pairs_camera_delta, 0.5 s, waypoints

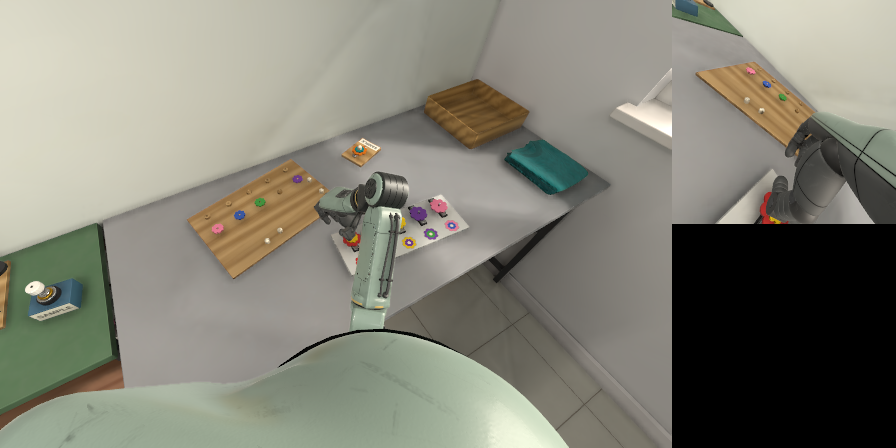R -1 12 826, 0 59 81, -72 -56 41, 20, tips 22 29 129, 23 84 131, 8 53 90, -13 48 79. Base. Head 24 54. Camera 741, 0 -59 -81

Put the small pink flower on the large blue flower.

position x=-199 y=-12 z=+14 rotation rx=+0.0 ry=-3.5 rz=-4.3 grip=+1 thumb thumb_x=+0 thumb_y=+0 thumb_z=+0 index index_x=+0 index_y=+0 index_z=+0 middle middle_x=+0 middle_y=+0 middle_z=+0 ring ring_x=+0 ring_y=+1 ring_z=+0
